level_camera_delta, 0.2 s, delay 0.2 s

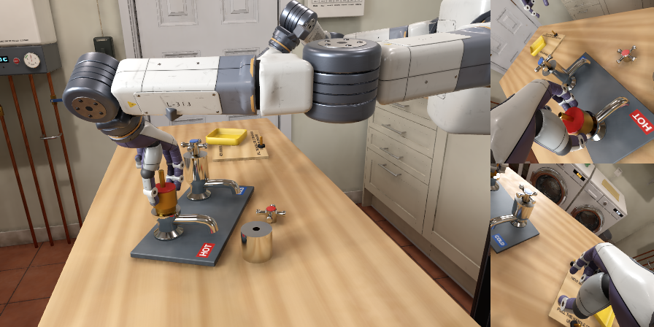R 27 196 961, 0 100 0, -99 0 -13, 25, tips 15 19 124, 15 75 126, 7 44 74, -10 40 66, -21 40 59. L -153 270 605, 0 100 1, -33 0 -94, 45, tips 15 -17 125, 24 -77 125, 7 -77 126, -10 -41 66, -22 -39 60. Base. Camera 368, -1 35 94, 100 4 0

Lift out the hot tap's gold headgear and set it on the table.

R500500501t500500500i500500500m500500500r500500500l500500499 L500500500500495500492t500500500i500507500m500509500r500500500l500500500 B500500500
